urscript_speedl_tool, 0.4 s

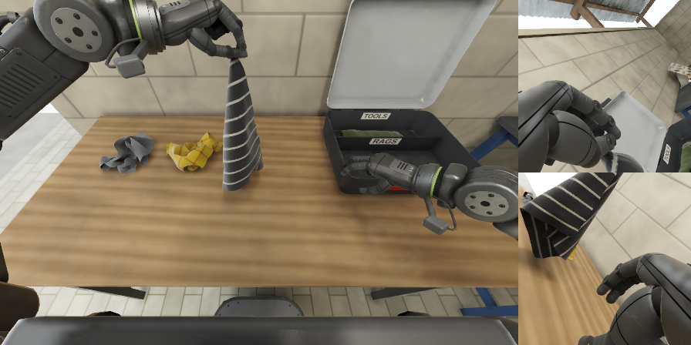R 227 366 261, -30 90 31, -64 -43 64, 44, tips 13 11 104, 20 68 105, 5 68 105, -8 33 56, -18 33 50. L -35 128 353, 63 72 29, -65 70 -30, 0, tips 13 -41 101, 20 -45 104, 5 -42 103, -9 -36 47, -18 -35 43. Base. Head 0 52. Camera 548, 0 79 62, 100 0 0

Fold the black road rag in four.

speedl(in_tool([0.000, 0.000, 0.000, 0.00, 0.00, 0.00]), a=5) # right
rq_move(115) # right
set_thumb([0.000, 0.000, 0.000]) # right
set_index([0.000, 0.000, 0.000]) # right
set_middle([0.000, 0.000, 0.000]) # right
set_ring([0.000, 0.000, 0.000]) # right
set_little([0.000, 0.000, 0.000]) # right
speedl(in_tool([-0.001, -0.001, -0.001, 0.02, -0.01, -0.01]), a=5) # left
rq_move(255) # left
set_thumb([0.000, 0.000, 0.000]) # left
set_index([0.000, 0.000, 0.000]) # left
set_middle([0.000, 0.000, 0.000]) # left
set_ring([0.000, 0.000, 0.000]) # left
set_little([0.000, 0.000, 0.000]) # left
set_base([0.000, 0.000, 0.000])
set_head([0.00, 0.00])
